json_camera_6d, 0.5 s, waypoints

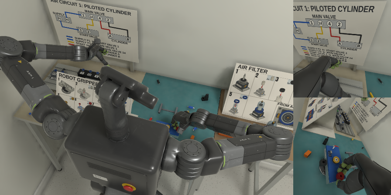R 161 158 1262, -1 64 77, -59 -62 51, 17, tips 14 30 124, 24 61 125, 6 63 125, -10 43 56, -22 42 51. L -212 -204 1318, 57 42 71, 22 75 -62, 96, tips 15 12 123, 21 -106 124, 4 -106 125, -13 -107 122, -28 -104 102. Base. Camera 1159, 0 -64 -77
{"right": {"position": [0.161, 0.158, 1.262], "rotation": [-0.808, 0.450, -0.380, -0.589, -0.623, 0.514], "gripper": 0.017, "thumb": [0.014, 0.030, 0.124], "index": [0.024, 0.061, 0.125], "middle": [0.006, 0.063, 0.125], "ring": [-0.010, 0.043, 0.056], "little": [-0.022, 0.042, 0.051]}, "left": {"position": [-0.212, -0.204, 1.318], "rotation": [0.792, -0.509, -0.337, 0.219, 0.753, -0.621], "gripper": 0.096, "thumb": [0.015, 0.012, 0.123], "index": [0.021, -0.106, 0.124], "middle": [0.004, -0.106, 0.125], "ring": [-0.013, -0.107, 0.122], "little": [-0.028, -0.104, 0.102]}, "base": [0.000, 0.000, 0.000]}

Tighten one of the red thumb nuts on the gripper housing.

{"right": {"position": [0.162, 0.157, 1.262], "rotation": [-0.938, -0.270, 0.216, 0.346, -0.724, 0.597], "gripper": 0.002, "thumb": [0.018, 0.045, 0.120], "index": [0.022, 0.054, 0.123], "middle": [0.006, 0.058, 0.123], "ring": [-0.011, 0.042, 0.056], "little": [-0.022, 0.042, 0.051]}, "left": {"position": [-0.213, -0.204, 1.318], "rotation": [0.791, -0.510, -0.338, 0.219, 0.752, -0.622], "gripper": 0.096, "thumb": [0.015, 0.012, 0.123], "index": [0.021, -0.106, 0.124], "middle": [0.004, -0.106, 0.125], "ring": [-0.013, -0.107, 0.122], "little": [-0.028, -0.104, 0.102]}, "base": [0.000, 0.000, 0.000]}
